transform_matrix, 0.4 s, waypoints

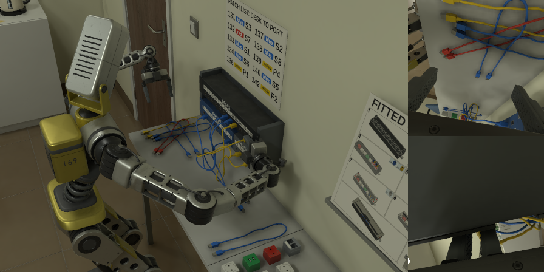R 538 -199 275, 18 98 -1, -1 -1 -100, 12. L 431 382 185, -1 -53 -85, 100 -2 0, 100. Base. Camera -209 -1341 1245, 37 73 -57, 89 -45 0
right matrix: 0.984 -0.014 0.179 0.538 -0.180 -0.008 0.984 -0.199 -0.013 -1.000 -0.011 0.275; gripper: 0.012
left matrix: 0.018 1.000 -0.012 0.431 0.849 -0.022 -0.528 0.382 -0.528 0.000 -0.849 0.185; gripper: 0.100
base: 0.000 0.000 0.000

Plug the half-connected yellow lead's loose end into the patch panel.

right matrix: 0.983 -0.016 0.180 0.538 -0.180 -0.008 0.984 -0.201 -0.014 -1.000 -0.011 0.275; gripper: 0.027
left matrix: 0.045 0.999 -0.028 0.428 0.848 -0.053 -0.528 0.372 -0.528 0.000 -0.849 0.173; gripper: 0.046
